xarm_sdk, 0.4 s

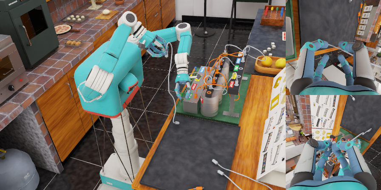R 414 -152 513, 70 10 -70, -62 57 -54, 6, tips 0 -13 120, 4 0 116, 0 6 116, -15 0 122. L 452 -10 172, 24 -67 -70, 78 -30 55, 36, tips 0 25 123, 25 0 123, 0 -25 123, -25 0 123. Base. Camera 849 -1213 1138, -38 71 -59, 91 40 -11
right.set_servo_cartesian([413.6, -152.4, 513.1, -142.4, 27.3, -112.9])
right.set_gripper_position(39)
right.move_thumb(0.0, -13.3, 120.3)
right.move_index(3.9, 0.0, 115.8)
right.move_middle(0.0, 5.9, 116.4)
right.move_ring(-15.4, 0.0, 121.6)
left.set_servo_cartesian([451.9, -10.3, 172.3, 141.9, 27.2, 49.4])
left.set_gripper_position(243)
left.move_thumb(0.0, 24.7, 123.1)
left.move_index(24.8, 0.0, 123.1)
left.move_middle(0.0, -24.7, 123.3)
left.move_ring(-24.8, 0.0, 123.0)
base.move(0.0, 0.0, 0.0)

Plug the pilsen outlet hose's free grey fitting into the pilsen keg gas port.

right.set_servo_cartesian([431.5, -148.8, 514.2, -141.9, 27.2, -118.3])
right.set_gripper_position(0)
right.move_thumb(1.0, 6.6, 106.4)
right.move_index(-15.4, 0.0, 100.0)
right.move_middle(0.0, -14.6, 100.3)
right.move_ring(16.6, -5.0, 95.6)
left.set_servo_cartesian([462.8, 1.3, 177.1, 139.3, 17.2, 48.9])
left.set_gripper_position(244)
left.move_thumb(0.0, 24.8, 123.1)
left.move_index(24.6, 0.0, 123.3)
left.move_middle(0.0, -24.7, 123.6)
left.move_ring(-24.7, 0.0, 123.1)
